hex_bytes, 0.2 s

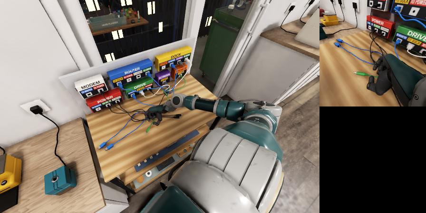R -51 649 390, -28 87 -41, -82 0 57, 10, tips 17 29 106, 18 65 108, 6 43 75, -10 40 66, -21 39 59. Base. Head -46 52. Camera 672, 0 79 62, 100 0 0

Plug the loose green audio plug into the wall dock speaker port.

8247FB81281C8037D2F3480682F7E78077D87E78087FE7E58008007F3800800800800800800800800
